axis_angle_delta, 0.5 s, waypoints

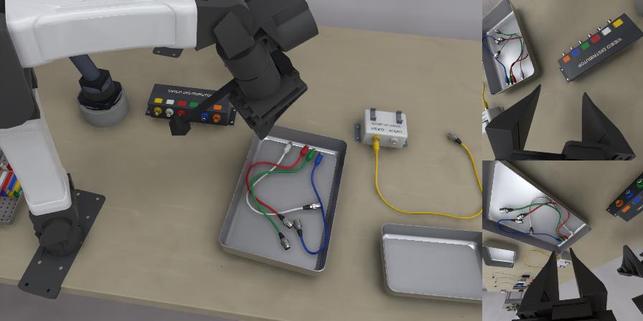R 354 -98 159, 28 30 -91, -74 68 0, 26. L 270 106 102, 2 -55 -84, -75 54 -37, 75. Camera 438 -538 693, -14 57 -81, 97 25 1

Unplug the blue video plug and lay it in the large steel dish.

done
